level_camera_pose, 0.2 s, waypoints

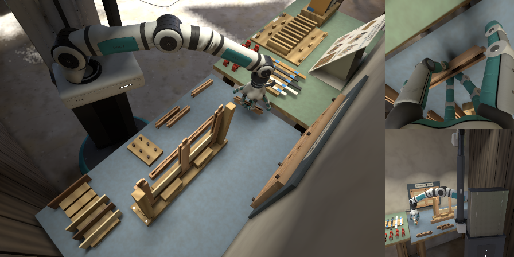R 322 880 699, 0 100 1, -56 1 -83, 17, tips 0 -18 146, 96 -31 141, 8 13 146, -8 13 146, -96 -32 142. Base. Camera 934, 4 85 53, 100 -5 0
R580720425500600501444501417017t500500500i500500500m500500500r500500500l500500500 B500500500

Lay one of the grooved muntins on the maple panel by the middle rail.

R580716425500600501444501417002t500514493i495501503m498489495r503491495l504501502
